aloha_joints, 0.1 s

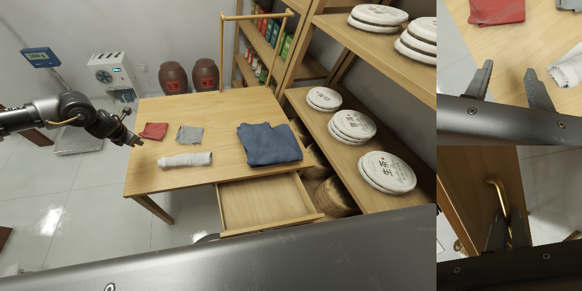R joints -50 15 -22 102 25 7 99, 176 -261 714, 84 0 -54, -54 -1 -84, 8. L joints 88 42 -108 99 -54 -21 103, 603 284 943, 40 -7 -92, -60 -77 -20, 46. Torso joints 818. Base. Head -9 54. Camera 124 -11 1504, 57 -9 -81, -15 -99 0
[1.539, 0.734, -1.883, 1.736, -0.946, -0.375, 1.796, 0.42, -0.877, 0.255, -0.376, 1.776, 0.443, 0.116, 1.736, 0.07, 0.818, 0.000, 0.000, 0.000, -0.149, 0.949]

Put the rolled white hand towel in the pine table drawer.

[1.540, 0.736, -1.883, 1.742, -0.946, -0.377, 1.798, 0.42, -0.902, 0.255, -0.379, 1.774, 0.444, 0.133, 1.744, 0.00, 0.818, 0.000, 0.000, 0.000, -0.151, 0.949]
